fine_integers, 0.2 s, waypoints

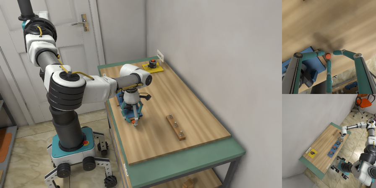R 387 -352 30, 0 0 -100, -87 -50 0, 32, tips 0 -23 199, 19 11 199, -20 11 199. Base. Camera 211 -1129 782, 22 78 -59, 96 -29 -3
38745,-35199,2974,27152,-15755,29,3237,0,-2276,19943,1945,1140,19931,-1955,1101,19940,0,0,0

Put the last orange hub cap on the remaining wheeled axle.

38744,-35317,3063,27146,-15762,61,3260,0,-2274,19956,2002,1083,19937,-1874,1102,19957,-2,-5,1
